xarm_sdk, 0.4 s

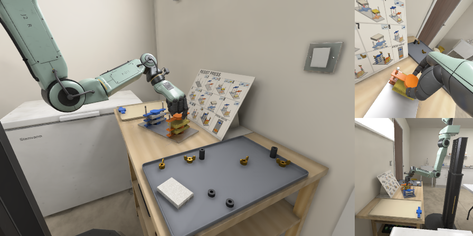R 554 64 100, 16 6 -98, 38 -93 0, 27, tips 19 24 149, 19 87 150, 8 54 76, -13 51 68. Base. Camera 247 -593 373, 39 84 -37, 90 -42 -2
arm.set_servo_cartesian([553.7, 64.4, 100.0, 179.8, -10.0, 22.2])
arm.set_gripper_position(201)
arm.move_thumb(18.9, 23.9, 148.6)
arm.move_index(19.4, 86.5, 149.7)
arm.move_middle(8.3, 53.9, 75.9)
arm.move_ring(-13.3, 51.4, 67.6)
base.move(0.0, 0.0, 0.0)

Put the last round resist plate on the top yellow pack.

arm.set_servo_cartesian([553.0, 64.7, 83.4, 179.8, -10.2, 22.2])
arm.set_gripper_position(89)
arm.move_thumb(20.2, 47.8, 143.6)
arm.move_index(22.8, 63.6, 143.8)
arm.move_middle(8.3, 53.7, 76.4)
arm.move_ring(-13.3, 51.3, 67.4)
base.move(0.1, 0.0, 0.0)
